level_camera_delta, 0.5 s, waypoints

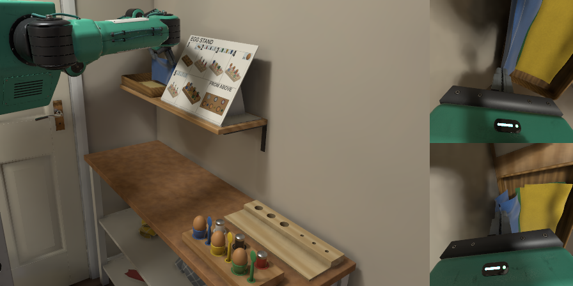R -184 265 1725, 36 89 29, -72 46 -52, 2. L -288 262 1874, 37 89 28, -71 47 -53, 2. Base. Camera 741, 1 35 93, 100 -3 0

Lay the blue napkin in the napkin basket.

R455553467496500505500 L452555464496500506499 B500500500
